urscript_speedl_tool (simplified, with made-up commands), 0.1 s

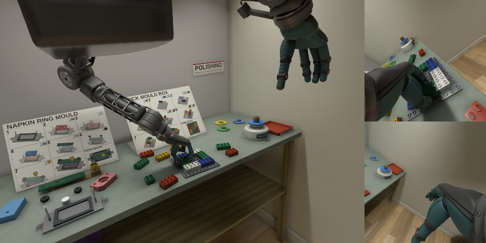R 261 76 453, 0 100 0, 87 0 50, 96, tips 15 -12 123, 21 106 124, 4 106 125, -13 107 122. L -34 405 697, 1 100 -1, -89 1 -45, 25, tips 15 -25 124, 24 -65 125, 6 -65 124, -11 -43 56. Base. Camera 430, -3 32 95, 100 9 0

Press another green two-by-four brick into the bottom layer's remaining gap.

right: speedl(in_tool([0.000, 0.000, 0.000, 0.00, 0.00, 0.00]), a=5)
right: rq_move(0)
right: set_thumb([0.000, 0.000, 0.000])
right: set_index([0.000, 0.000, 0.000])
right: set_middle([0.000, 0.000, 0.000])
right: set_ring([0.000, 0.000, 0.000])
left: speedl(in_tool([0.005, -0.013, -0.050, 0.00, 0.00, 0.00]), a=5)
left: rq_move(225)
left: set_thumb([-0.020, 0.160, 0.050])
left: set_index([0.010, -0.070, 0.020])
left: set_middle([0.000, -0.070, 0.030])
left: set_ring([0.000, 0.000, 0.000])
set_base([0.000, 0.000, 0.00])
